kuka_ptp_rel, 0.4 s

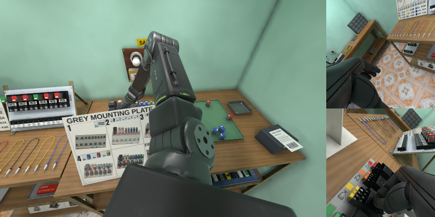R joints -46 118 -17 85 -143 -26 -117, 427 -524 855, 0 0 -100, 93 38 0, 0, tips 11 34 104, 15 40 105, 6 37 56, -8 35 50, -18 34 45. L joints 140 61 -123 114 87 -68 52, 505 260 1161, 0 0 -100, -100 0 0, 81, tips 13 10 103, 18 -89 104, 3 -90 105, -11 -90 102, -24 -88 86. Torso joints 729. Base. Head -75 43. Camera 71 -77 1405, 19 -71 -68, -97 -26 0

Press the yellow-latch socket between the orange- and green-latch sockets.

R: PTP_REL {A1 2.83, A2 0.89, A3 -2.33, A4 1.18, A5 0.00, A6 0.00, A7 0.45}
R: SET_thumb({thumb_x -0.6, thumb_y 0.9, thumb_z 0.7})
R: SET_index({index_x -0.6, index_y 0.8, index_z 0.9})
R: SET_middle({middle_x 0.0, middle_y -0.2, middle_z -0.4})
R: SET_ring({ring_x 0.0, ring_y -1.1, ring_z 1.3})
R: SET_little({little_x -0.2, little_y 0.0, little_z 1.1})
L: PTP_REL {A1 0.06, A2 0.12, A3 0.01, A4 -0.01, A5 0.05, A6 -0.04, A7 -0.13}
